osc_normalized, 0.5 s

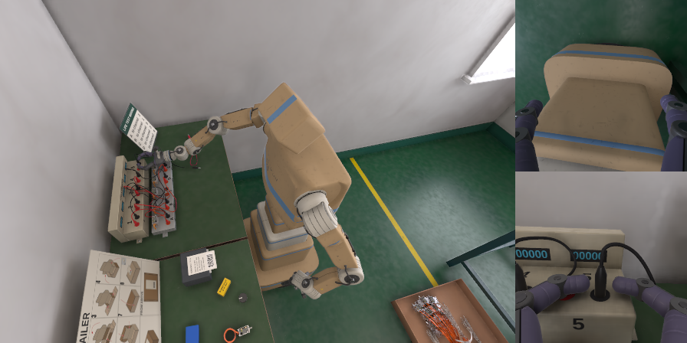R 727 -381 894, 100 0 -4, 0 -100 -1, 22, tips 0 -19 130, 0 19 130. L 26 314 502, -13 -23 -96, 99 7 -15, 126, tips 0 75 146, 0 -74 147. Base. Camera 342 563 1890, -18 -58 -80, -96 27 2

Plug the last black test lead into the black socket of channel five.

[-0.382, -0.199, -0.033, 0.173, 0.198, -0.017, 0.66, 0.000, 0.000, 0.000, 0.000, 0.000, 0.000, 0.000, 0.000, 0.000, 0.000, 0.000, 0.000, -1.00, 0.000, 0.000, 0.000, 0.000, 0.000, 0.000, 0.000, 0.000, 0.000]
